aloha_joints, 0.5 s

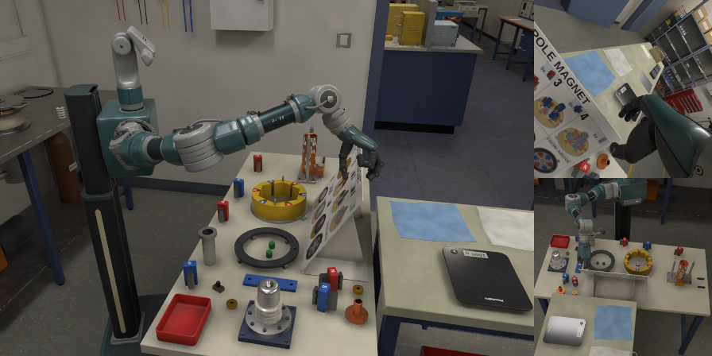R joints 118 52 -103 63 83 -73 12, 668 -415 1115, -4 -18 -98, 100 -8 -2, 49, tips 15 15 124, 24 79 125, 6 79 125, -10 40 66, -21 39 60. Torso joints 621. Base. Camera 292 -1335 1601, 13 88 -46, 99 -15 0
[2.057, 0.904, -1.795, 1.098, 1.449, -1.281, 0.206, 0.51, 0.015, 0.015, 0.124, 0.024, 0.079, 0.125, 0.006, 0.079, 0.125, -0.010, 0.040, 0.066, -0.021, 0.039, 0.060, 0.621, 0.000, 0.000, 0.000]

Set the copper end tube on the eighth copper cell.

[1.931, 0.969, -1.756, 0.841, 1.630, -1.143, -0.266, 0.52, 0.015, 0.015, 0.124, 0.024, 0.079, 0.125, 0.007, 0.079, 0.125, -0.011, 0.040, 0.066, -0.021, 0.039, 0.060, 0.621, 0.000, 0.000, 0.000]
